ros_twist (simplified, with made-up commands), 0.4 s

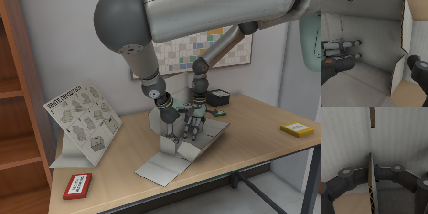R 535 -139 11, 3 4 -100, -2 100 4, 0, tips 0 -11 127, 23 81 143, 0 5 129, -23 80 144. L 470 89 137, -8 -56 -83, 5 83 -56, 68, tips 0 55 145, 23 -102 130, 0 -31 132, -23 -102 130. Base. Camera 46 733 511, 59 -72 -35, -78 -62 -6

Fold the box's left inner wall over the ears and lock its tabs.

right_twist: {linear: {x: 0.000, y: 0.000, z: 0.000}, angular: {x: 0.00, y: 0.00, z: 0.00}}
right_gripper: {position: 0.000}
right_thumb: {thumb_x: 0.000, thumb_y: 0.000, thumb_z: 0.000}
right_index: {index_x: 0.000, index_y: 0.000, index_z: 0.000}
right_middle: {middle_x: 0.000, middle_y: 0.000, middle_z: 0.000}
right_ring: {ring_x: 0.000, ring_y: 0.000, ring_z: 0.000}
left_twist: {linear: {x: 0.042, y: 0.203, z: -0.088}, angular: {x: 0.47, y: -0.08, z: 0.11}}
left_gripper: {position: 0.056}
left_thumb: {thumb_x: 0.000, thumb_y: -0.022, thumb_z: -0.008}
left_index: {index_x: 0.000, index_y: 0.001, index_z: -0.002}
left_middle: {middle_x: 0.000, middle_y: 0.006, middle_z: -0.008}
left_ring: {ring_x: 0.000, ring_y: 0.000, ring_z: -0.001}
cmd_vel: {linear: {x: 0.000, y: 0.000}, angular: {z: 0.000}}
